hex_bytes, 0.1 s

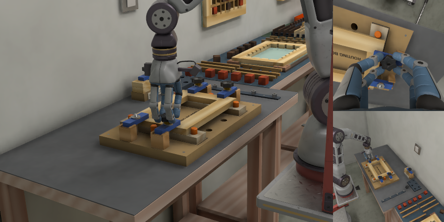R -19 457 1239, 0 100 0, -30 0 -95, 19, tips 18 -18 146, 18 17 146, -18 18 146, -18 -17 145. Base. Camera 531, -2 34 94, 100 5 0

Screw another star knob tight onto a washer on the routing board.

8008008008037FFA98FEF7FD8147F88007E67F78007E27F78008207F7800800800
